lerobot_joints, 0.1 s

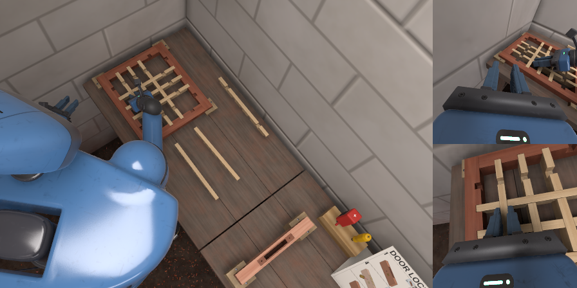R joints -12 2 98 26 -63 143, 552 -28 29, 50 50 -70, 71 -71 0, 16. L joints 5 -34 135 32 -37 147, 426 178 146, 90 -23 -36, -25 -97 0, 28. Torso joints 613. Base. Camera -148 -362 1482, 35 -3 -94, 14 -99 9
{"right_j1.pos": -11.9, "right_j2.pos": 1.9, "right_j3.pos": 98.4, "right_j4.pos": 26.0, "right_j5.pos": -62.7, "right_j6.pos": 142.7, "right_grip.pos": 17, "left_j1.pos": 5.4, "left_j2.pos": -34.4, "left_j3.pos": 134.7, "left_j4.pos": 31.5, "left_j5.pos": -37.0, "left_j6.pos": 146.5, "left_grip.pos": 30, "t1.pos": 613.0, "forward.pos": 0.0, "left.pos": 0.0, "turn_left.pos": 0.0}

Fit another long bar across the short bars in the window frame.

{"right_j1.pos": -11.9, "right_j2.pos": 1.9, "right_j3.pos": 98.2, "right_j4.pos": 26.1, "right_j5.pos": -62.6, "right_j6.pos": 142.6, "right_grip.pos": 30, "left_j1.pos": 5.4, "left_j2.pos": -34.4, "left_j3.pos": 134.7, "left_j4.pos": 31.5, "left_j5.pos": -37.0, "left_j6.pos": 146.5, "left_grip.pos": 30, "t1.pos": 613.0, "forward.pos": -0.1, "left.pos": 0.0, "turn_left.pos": 0.0}
